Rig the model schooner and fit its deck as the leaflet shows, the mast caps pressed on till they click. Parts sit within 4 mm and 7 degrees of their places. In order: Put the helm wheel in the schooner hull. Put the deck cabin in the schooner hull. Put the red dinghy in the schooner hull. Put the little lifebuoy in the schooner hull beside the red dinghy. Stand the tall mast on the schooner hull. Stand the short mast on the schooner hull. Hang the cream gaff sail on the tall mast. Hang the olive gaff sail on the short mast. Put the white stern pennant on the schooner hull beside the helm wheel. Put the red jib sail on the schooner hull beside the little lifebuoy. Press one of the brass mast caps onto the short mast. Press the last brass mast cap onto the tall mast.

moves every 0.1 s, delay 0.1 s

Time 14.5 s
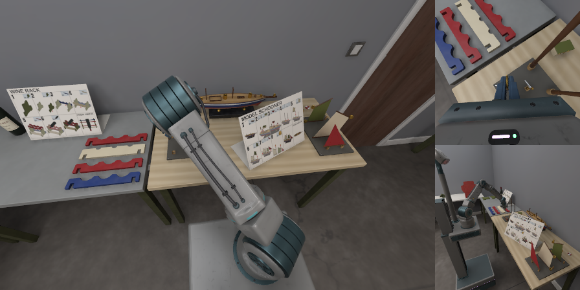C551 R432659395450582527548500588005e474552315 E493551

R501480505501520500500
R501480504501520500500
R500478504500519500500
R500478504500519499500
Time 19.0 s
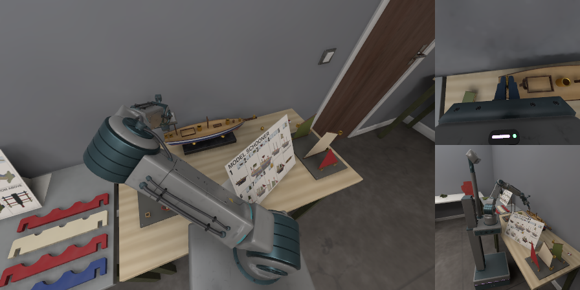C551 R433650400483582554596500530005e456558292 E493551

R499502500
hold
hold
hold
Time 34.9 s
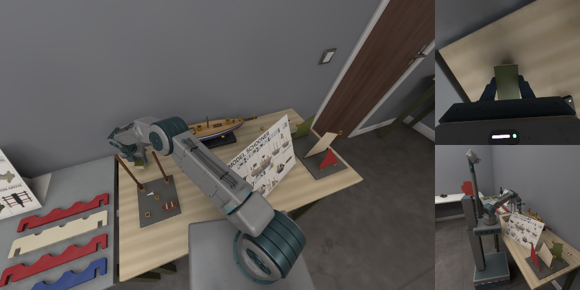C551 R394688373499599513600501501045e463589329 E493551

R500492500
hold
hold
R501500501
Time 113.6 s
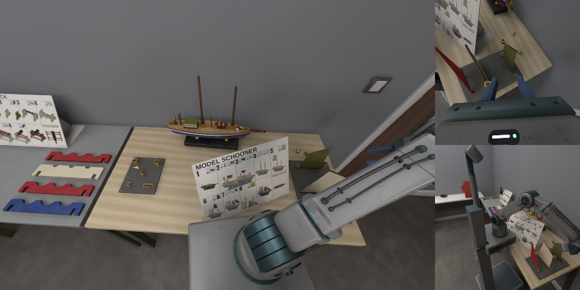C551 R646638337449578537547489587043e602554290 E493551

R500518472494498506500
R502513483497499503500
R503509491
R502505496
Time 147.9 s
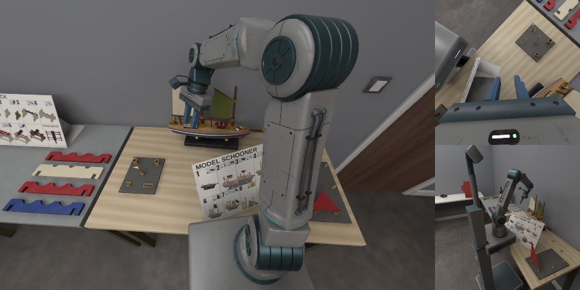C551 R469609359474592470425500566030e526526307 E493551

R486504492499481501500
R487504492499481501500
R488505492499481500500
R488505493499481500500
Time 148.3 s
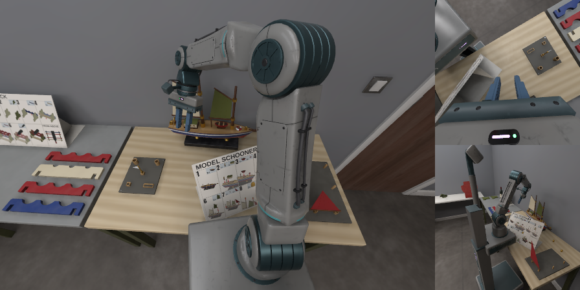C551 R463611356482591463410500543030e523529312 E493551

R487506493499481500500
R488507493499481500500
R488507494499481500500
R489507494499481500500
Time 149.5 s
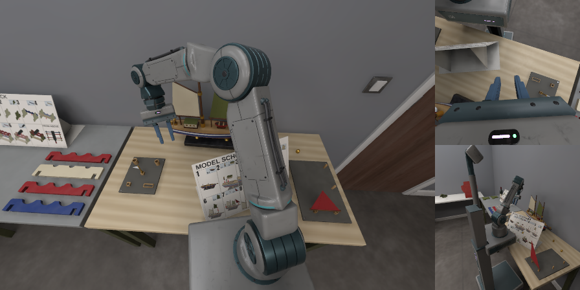C551 R448620349518589459409500459030e507543327 E493551

R491510498499481499500
R490511498499481499500
R491510498499481500500
R491511499499481500500
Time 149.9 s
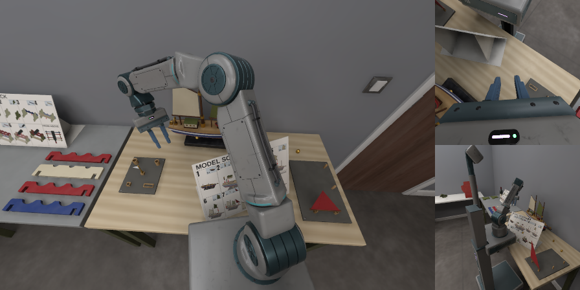C551 R444625348530589465424500435030e500548329 E493551

R491511499499481499500
R491511500500480499500
R490511500500480499500
R491511500500481499500
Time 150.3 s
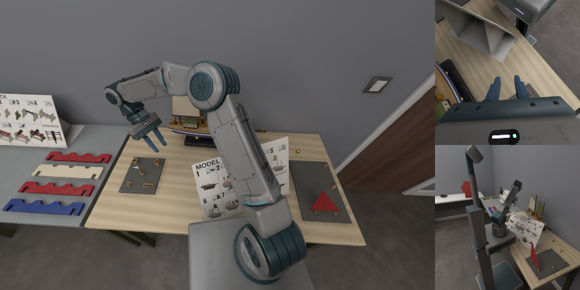C551 R440630348540588474446500416030e493552330 E493551

R491511500499481499500
R491511501499481499500
R490511501500481499500e489510501
R490512501500481499500
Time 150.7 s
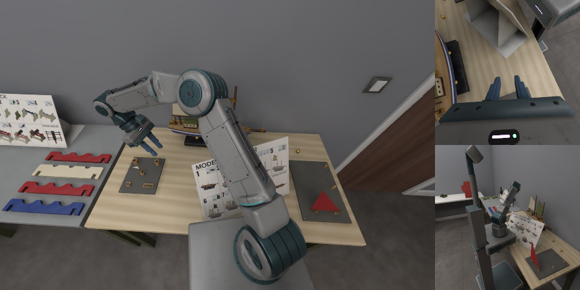C551 R436635349547587486471500404030e487556330 E493551

R490512501500481500500
R490513501500481500500
R491512502500481499500
R490512502500481499500
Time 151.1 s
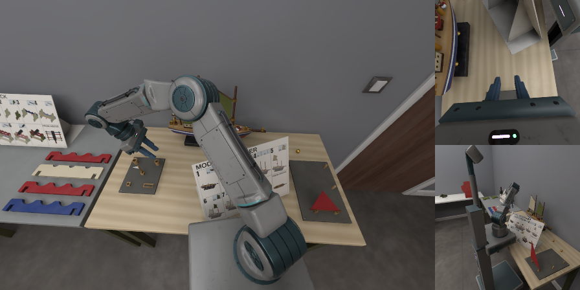C551 R432639349549587498496500400030e484559330 E493551

R489512502500480499500
R489512501501480499500
R489512501501481499500
R489513501500481499500
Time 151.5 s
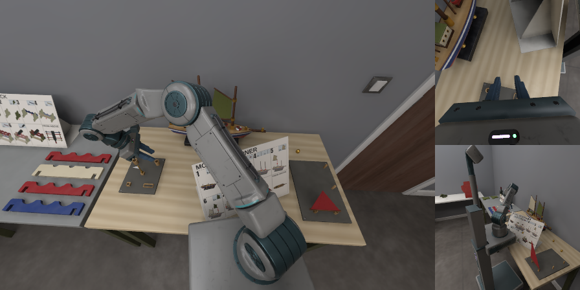C551 R427645350549586515528501404030e478562328 E493551

R489513501500481499500
R488513501501481500500
R488512500501481500500e496505500
R488512500500481499500
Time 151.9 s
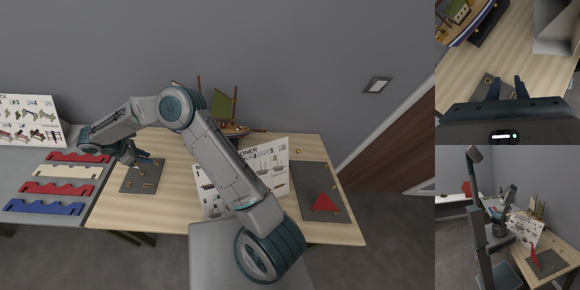C551 R422651350543585529554501416030e475564327 E493551

R488513501500481499500
R487513500501481499500
R486514499501480500500
R486514499501480500500
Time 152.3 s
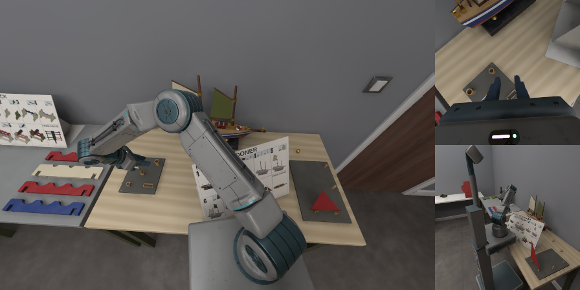C551 R417656350536585539573501432030e474565327 E493551

R487513500501481500500
R486513499501481500500
R485514498501481500500
R485515498501481500500e497506502
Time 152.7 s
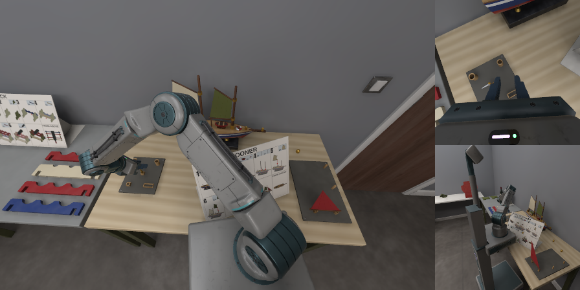C551 R410662350521584551591502459030e471567326 E493551

R485515498501481500500e497507503
R485515497500481500500
R484515496500485500500
R485515496501489500500
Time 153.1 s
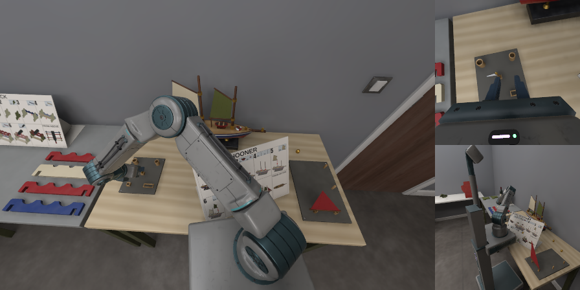C551 R404669349507583555599502485030e470570326 E493551

R491510498501494500500
hold
R500499500
hold
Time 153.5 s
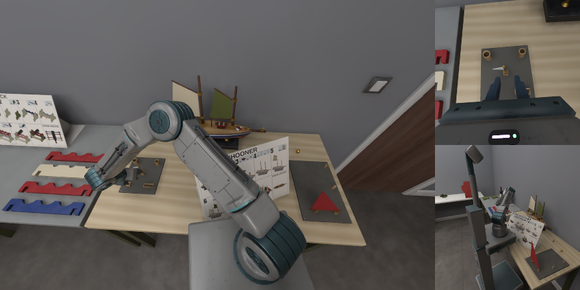C551 R400672348503582557600502493030e468572326 E493551

R499500500
R498503499
R496506498
R495506498
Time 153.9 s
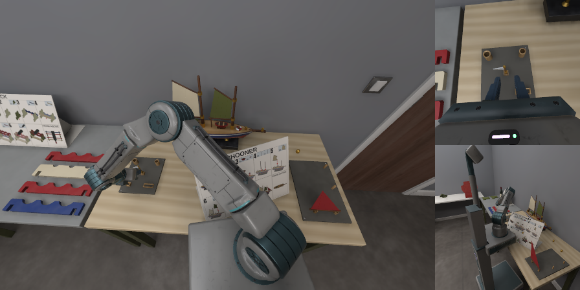C551 R400673348503582557600502493030e467573326 E493551

R497503500
hold
R500500500
hold
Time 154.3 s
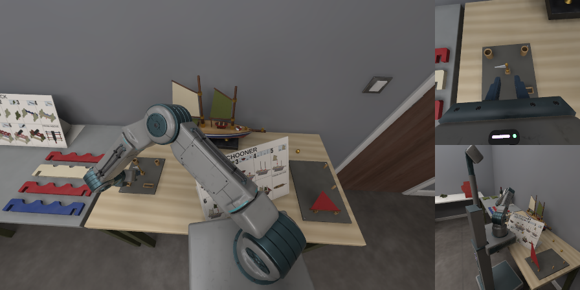C551 R398675348503582557600502492030e466574326 E493551

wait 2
R501505504
R501511509
R501516512499500501500
R501517513
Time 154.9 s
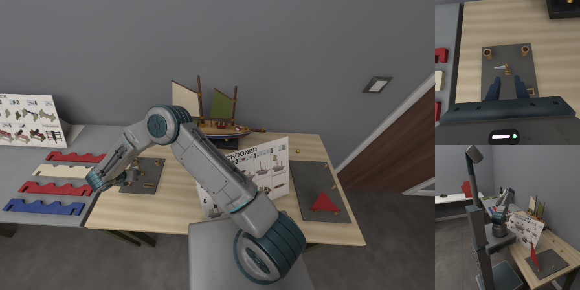C551 R399677349503582557600502493030e466576326 E493551

R501517513
R501515511e499514506
R500513509e500511505
R501509506e498509503
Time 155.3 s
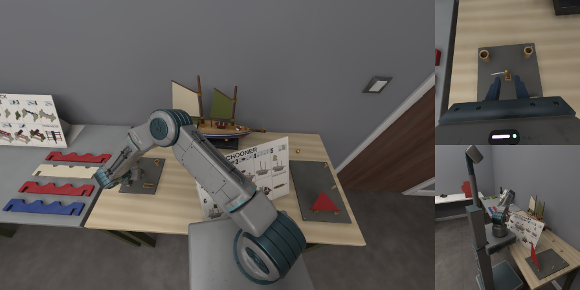C551 R399685355502583556600503492030e466582329 E493551

R500505503e499505502
R500501501
hold
R501499500500500500485
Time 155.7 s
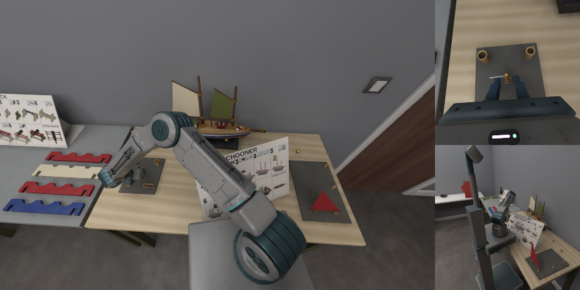C551 R399687356502583556600503492030e466583330 E493551

hold
R500500500
hold
R500500500500500500485
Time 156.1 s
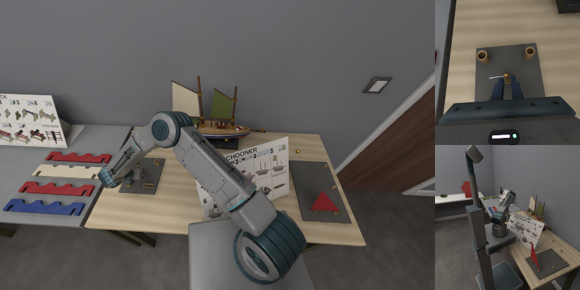C551 R399687357502583556600503492015e466583330 E493551

hold
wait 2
R500499500
R500496500
R500491500
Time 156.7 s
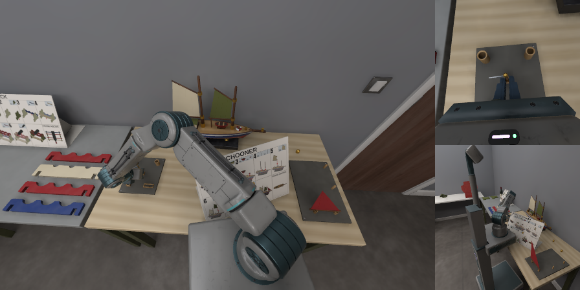C551 R399687357502583556600503492007e466583330 E493551

R500487500
R500485500
R500485499
R501485499500501500500
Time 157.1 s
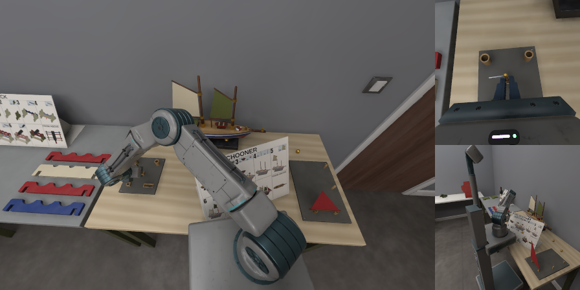C551 R399681357502583556600503492007e467579329 E493551

R501491500
hold
hold
hold
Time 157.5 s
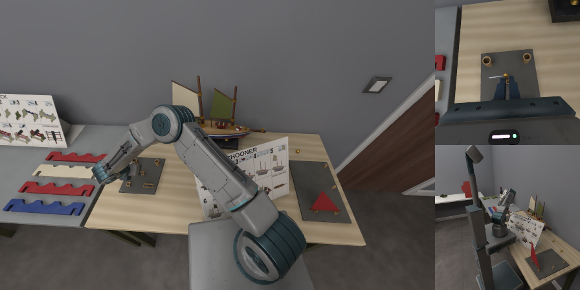C551 R399678356502583556600503492007e468577329 E493551

R502495509
R505490519
R509485532e516494511
R511482540e520495514
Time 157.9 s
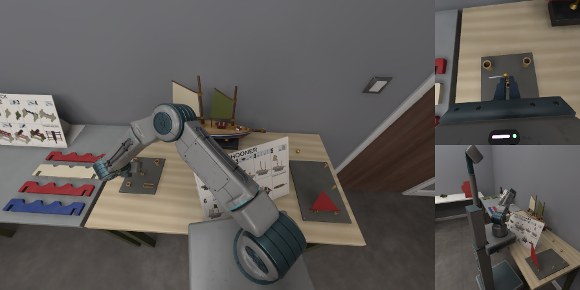C551 R400675362502583556600503492007e471576331 E493551

R514479547e522493514
R517477548500501500500e522492513
R519476548e523493513
R521478548e523493512
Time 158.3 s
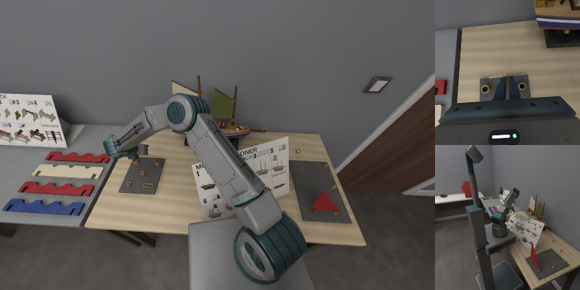C551 R407666382503583556600503491007e481573337 E493551

R523478548501501500500e522494511
R524478547e522496511
R525478545
R527478544
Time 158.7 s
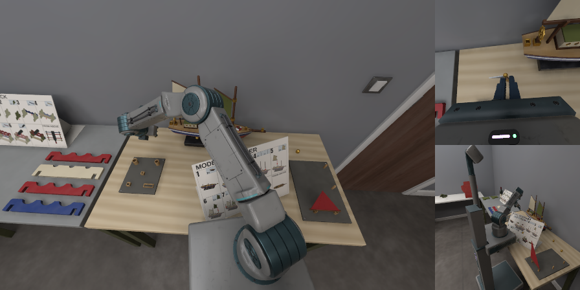C551 R417657402503582557599503490007e491571342 E493551

R526480540500501501500
R524484535
R518495525
R511504515
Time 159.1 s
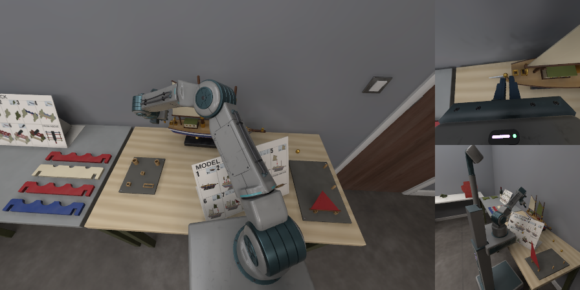C551 R428649419503582557599504489007e498570345 E493551

R505508507
R502506502
R501503500
R500502500
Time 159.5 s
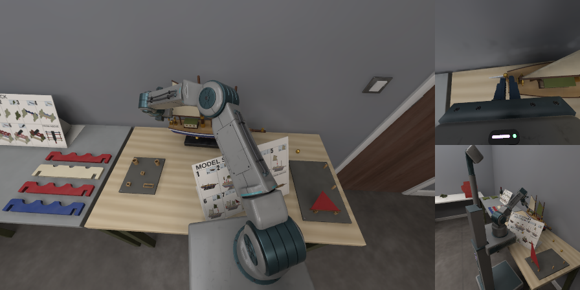C551 R430652421503582557599504489007e498572346 E493551

hold
hold
hold
R504502499
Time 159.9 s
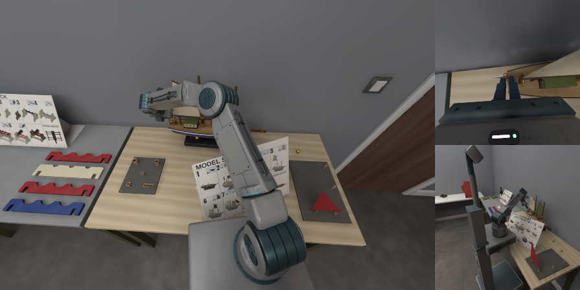C551 R430652421503582557599504489007e498572346 E493551

R508505498500500501500
R507506498e507500503
R503506499
R499507500
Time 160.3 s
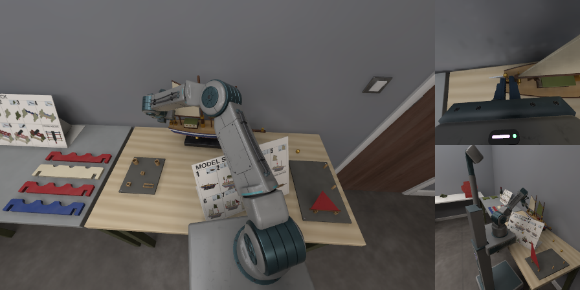C551 R432654421502582557599505489007e500572346 E493551

R499508500
R500508500
R500506500
R500503500
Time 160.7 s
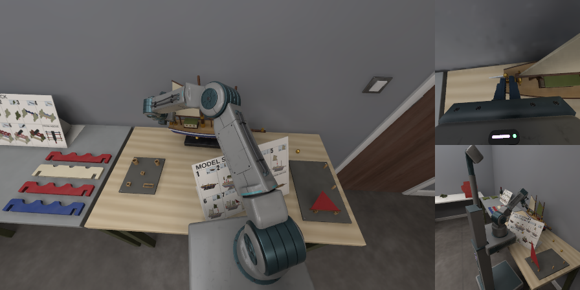C551 R432657421502582557599505489007e499573347 E493551

hold
hold
R500500500500500500510
R500500500500500500506
hold
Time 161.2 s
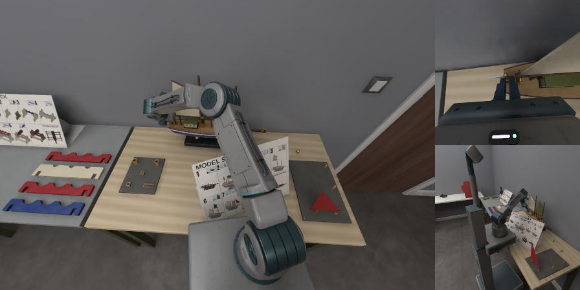C551 R432658421502582557599505489017e499573347 E493551

R500499500
hold
hold
hold
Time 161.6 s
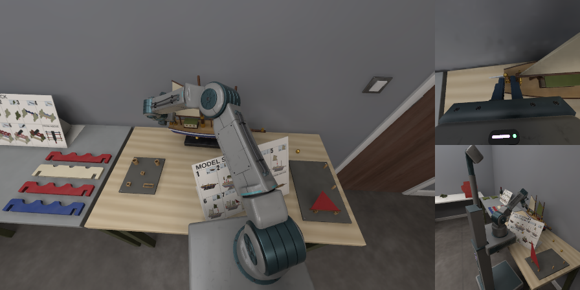C551 R432657421502582557599505489013e499573347 E493551

hold
R500492495
R501484488500501500500
R506475481500504500500
R512471479500508500500
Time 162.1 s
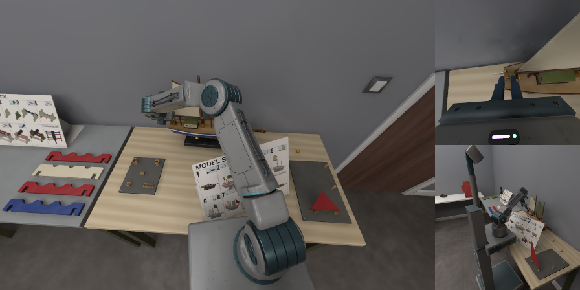C551 R432653417503582557599505488013e500570346 E493551

R522474481500513500500e510475489
R531480483500518500500e511479490
R535484484500520500500e510481490
R535485484500520500511e510482490
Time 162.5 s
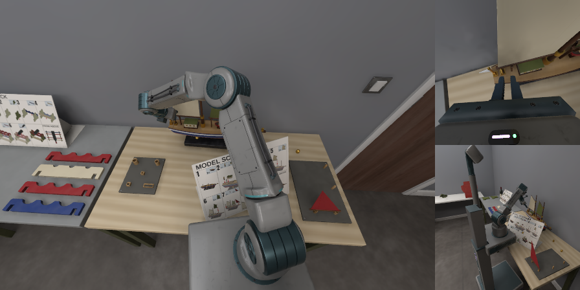C551 R442643409514582555595505468013e504559341 E493551

R534486484500520500500
R534486484499520500500
R532487483499520500500
R531487483500520499500
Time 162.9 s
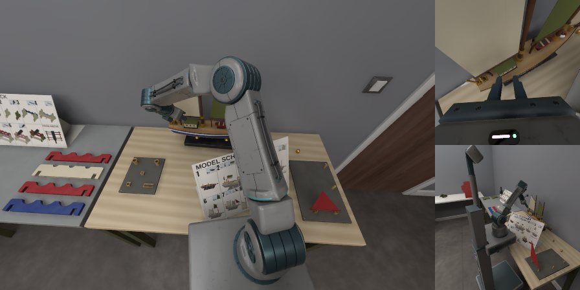C551 R456637402529583548582505442024e508552336 E493551

R530487483500520499500
R530487482500519500500
R530487482500519500500
R529487482499520500500
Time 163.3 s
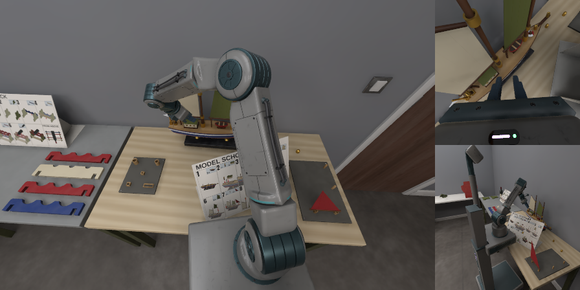C551 R471631393543582537559505420024e512544330 E493551

R528488483499520500500e511491494
R529489484500520500500e512492494
R530489484500520500500
R529489485500520500500
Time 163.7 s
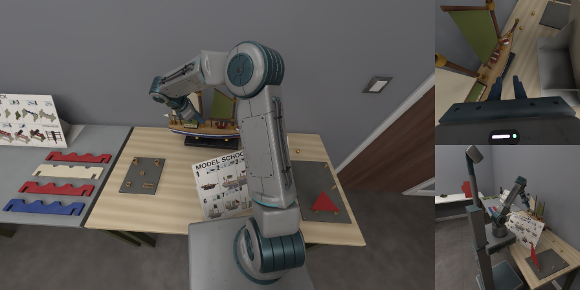C551 R481627387551583524537505407024e516541328 E493551

R528489486500519499500
R529490487499519499500
R529491488499519500500
R530492489500520500500
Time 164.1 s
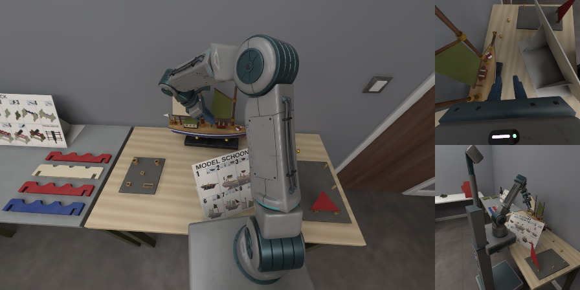C551 R495622380556583506506504400024e521536323 E493551

R530492490500520500500
R529493491500519500500
R529494493500519500500
R530495494500519500500
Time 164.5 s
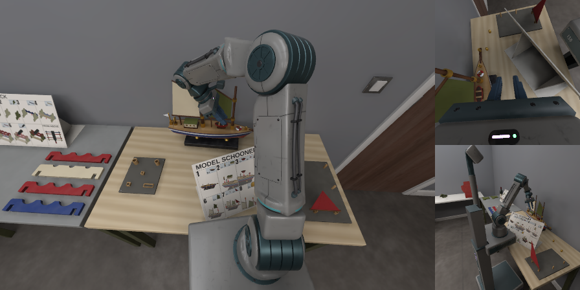C551 R508619377555583490477504403024e526534321 E493551

R530496496500520500500
R529497497500520500500
R529498498500519500500e515502503
R529499499500519500500
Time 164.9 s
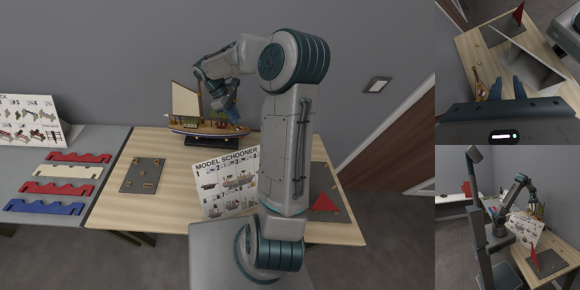C551 R519618375551583476453504412024e530534320 E493551

R529500499500519500500
R529500499500519499500
R528500498500519499500
R528500498500519500500
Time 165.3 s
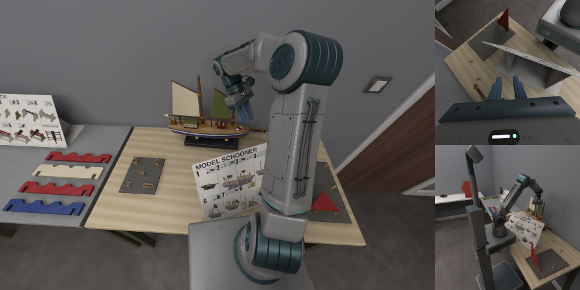C551 R531618375542583463430504429024e536535321 E493551

R528500497500519500500
R528500496500520500500
R528500496500519500500
R528500495500519500500
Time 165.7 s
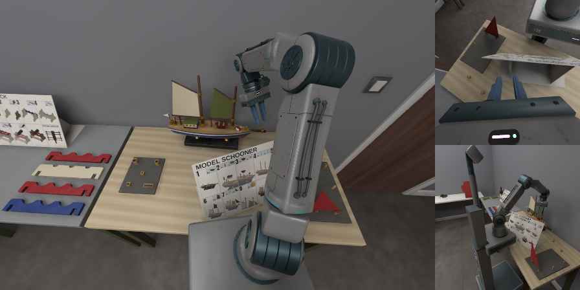C551 R545618373528583451411504455024e543536322 E493551

R527499494500519500500
R527500493500519500500
R527500493500519500500
R527500493500519500500
